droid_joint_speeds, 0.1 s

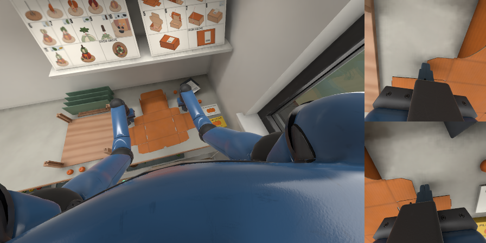R joints -7 25 66 1 -87 5, 598 -146 25, 7 3 -100, 3 -100 -3, 0. L joints 4 22 71 1 -90 -2, 584 250 25, 7 -2 -100, 4 -100 2, 0. Torso joints 725. Base. Camera 91 -15 830, 44 -10 -89, -23 -97 0

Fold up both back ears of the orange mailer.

[-0.02, 0.08, -0.27, -0.03, 0.15, 0.04, 0.95, -0.02, 0.05, -0.23, -0.03, 0.16, 0.02, 1.00, 0.000, 0.000, 0.000, 0.00]
